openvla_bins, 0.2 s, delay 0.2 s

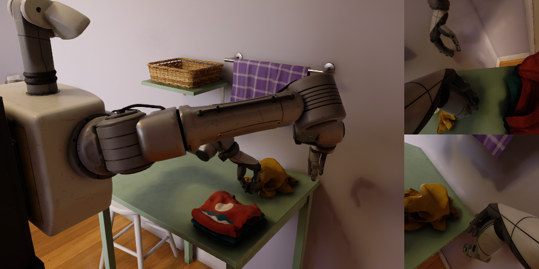R 386 138 1186, -1 93 37, 25 -35 90, 25, tips 15 30 134, 24 72 135, 7 72 135, -11 72 131. L 163 192 1208, 0 93 37, -100 3 -7, 0, tips 18 -46 133, 26 -58 136, 6 -54 134, -11 -57 131. Base. Camera 662, 0 -93 -36

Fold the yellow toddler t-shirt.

128 128 128 128 128 128 63 128 128 128 128 128 128 128 128 128 128 128 128 140 125 131 128 149 137 74 128 129 128 128 128 127 128 126 128 128 127 127 128 128 128
